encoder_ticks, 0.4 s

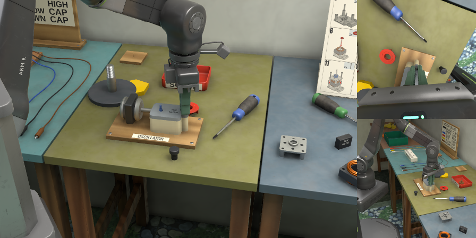R joints 73 34 85 0 61 -142, 143 -491 76, 0 0 -100, -94 35 0, 7. Torso joints 355. Base. Camera -702 -4 700, 73 -40 -56, -49 -87 -1
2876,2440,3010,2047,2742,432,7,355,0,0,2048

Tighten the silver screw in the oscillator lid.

2874,2439,3011,2043,2740,1023,0,355,0,0,2048
